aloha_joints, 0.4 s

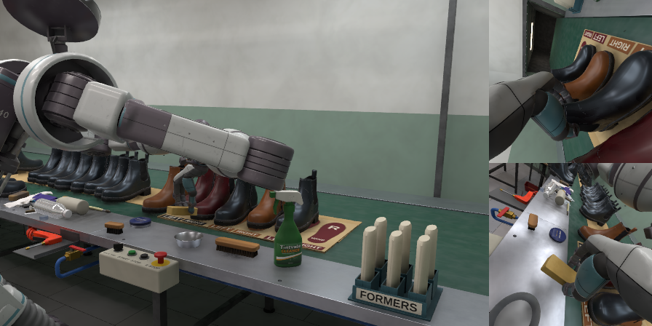R joints 92 51 -80 124 78 -56 -15, 539 -48 846, 1 -4 -100, 11 99 -4, 33, tips 21 30 153, 30 83 154, 6 83 154. L joints 92 32 -72 101 43 -51 -21, 830 -38 913, 64 12 -76, -18 98 0, 49, tips 20 -23 153, 30 -93 154, 6 -92 155. Torso joints 423. Base. Camera -404 -1236 1253, 71 68 -16, 69 -72 1
[1.612, 0.552, -1.248, 1.762, 0.745, -0.891, -0.373, 0.41, 0.020, -0.023, 0.153, 0.030, -0.093, 0.154, 0.006, -0.092, 0.155, 1.608, 0.894, -1.398, 2.161, 1.366, -0.981, -0.264, 0.28, 0.021, 0.030, 0.153, 0.030, 0.083, 0.154, 0.006, 0.083, 0.154, 0.423, 0.000, 0.000, 0.000]

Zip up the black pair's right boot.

[1.686, 0.563, -1.226, 1.837, 0.801, -0.984, -0.341, 0.63, 0.021, -0.010, 0.153, 0.030, -0.106, 0.155, 0.006, -0.106, 0.154, 1.471, 0.827, -1.425, 2.387, 0.694, -1.082, 0.312, 0.15, 0.024, 0.062, 0.143, 0.030, 0.062, 0.148, 0.007, 0.071, 0.150, 0.422, 0.000, 0.000, -0.001]
